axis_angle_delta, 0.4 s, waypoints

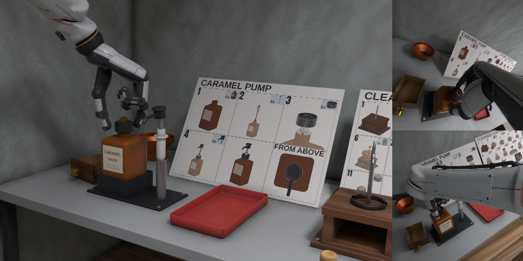R 600 26 180, 1 1 -100, 77 -63 0, 34, tips 21 28 177, 21 105 178, 9 62 105, -14 57 94, -30 56 85. Camera -331 -546 400, 90 37 -22, 38 -92 2

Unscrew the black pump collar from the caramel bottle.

position: 0.0 0.0 0.0; rotation: -0.02 0.00 -1.00 44.7; gripper: 3.0; thumb: 0.0 0.3 0.0; index: 0.0 -0.5 0.0; middle: 0.0 0.0 -0.1; ring: 0.0 0.0 0.0; little: 0.0 0.0 0.0
